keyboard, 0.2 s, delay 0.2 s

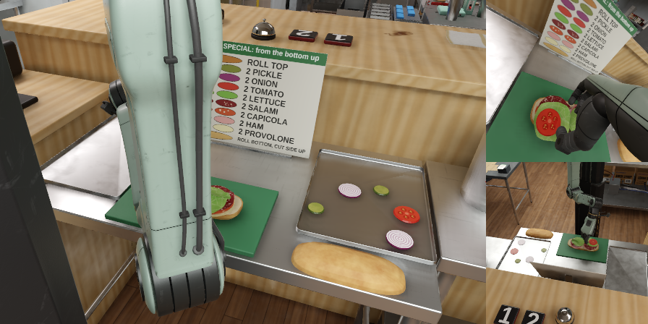R -138 519 730, -6 100 -8, 61 10 79, 37, tips 20 17 138, 20 94 139, 8 52 90, -13 49 80. Base. Camera 609, 2 54 84, 100 -4 0

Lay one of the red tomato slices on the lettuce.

-
